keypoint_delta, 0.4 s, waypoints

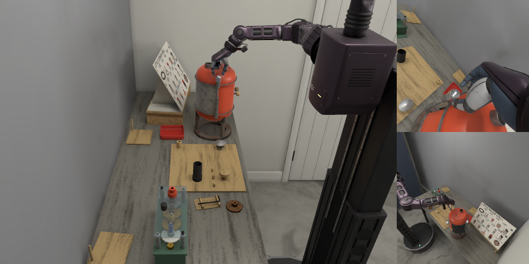R 109 596 1487, 0 100 0, -97 0 -24, 17, tips 13 18 104, 13 60 105, 5 36 62, -8 34 55, -18 33 50. Base. Camera 983, 1 52 85, 100 -3 0

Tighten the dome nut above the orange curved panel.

R500513500500501513500501489t500500500i500501500m500500500r500500499l500500501 B500500500
